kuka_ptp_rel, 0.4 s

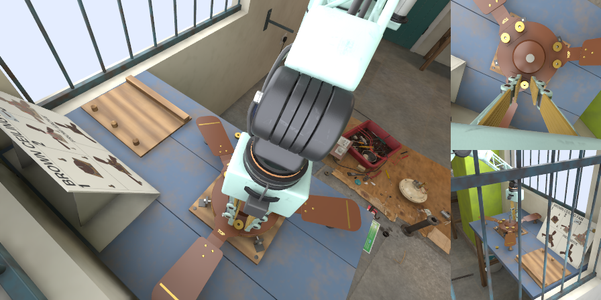R joints -10 62 66 -1 51 -7, 1012 173 94, 1 -1 -100, -31 95 -1, 27. Torso joints 158. Camera 1219 201 610, -53 -27 -81, -59 80 12

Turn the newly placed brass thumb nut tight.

PTP_REL {A1 0.20, A2 2.28, A3 -5.79, A4 0.02, A5 3.47, A6 -0.22}
GRIP(26.5)
